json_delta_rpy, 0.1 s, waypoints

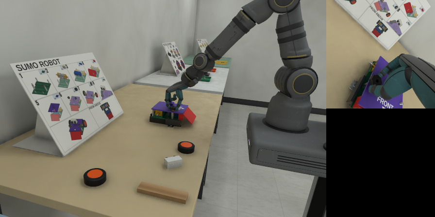R 473 -21 81, 0 0 -100, 99 -13 0, 11, tips 14 22 104, 13 54 105, 6 38 52. Base. Camera 263 868 378, 26 -91 -32, -96 -29 5

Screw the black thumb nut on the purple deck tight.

{"arm": {"position": {"x": 0.2, "y": 2.6, "z": -1.2}, "rotation": {"roll": -0.6, "pitch": 0.0, "yaw": -13.4}, "grip": 0.00, "thumb": {"thumb_x": 4.8, "thumb_y": 25.7, "thumb_z": -9.9}, "index": {"index_x": 4.4, "index_y": -25.5, "index_z": -10.9}, "middle": {"middle_x": 0.0, "middle_y": 0.0, "middle_z": -0.1}}, "base": {"forward": 0.0, "left": 0.1, "turn_left": 0.0}}
